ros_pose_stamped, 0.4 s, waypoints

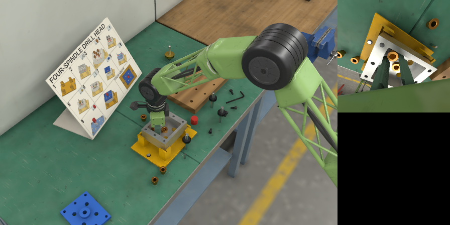R 919 -55 71, 0 0 -100, 62 -79 0, 23. Base. Camera 426 695 1202, 33 -57 -75, -86 -51 0
pose: {position: {x: 0.9187, y: -0.0548, z: 0.0709}, orientation: {x: -0.945, y: -0.327, z: -0.001, w: 0.001}}
gripper: {position: 0.0230}
base: {forward: 0.0000, left: 0.0000, turn_left: 0.000}

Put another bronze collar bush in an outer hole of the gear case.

pose: {position: {x: 0.9185, y: -0.0549, z: 0.0638}, orientation: {x: -0.945, y: -0.327, z: -0.002, w: 0.000}}
gripper: {position: 0.0125}
base: {forward: 0.0000, left: -0.0002, turn_left: 0.000}
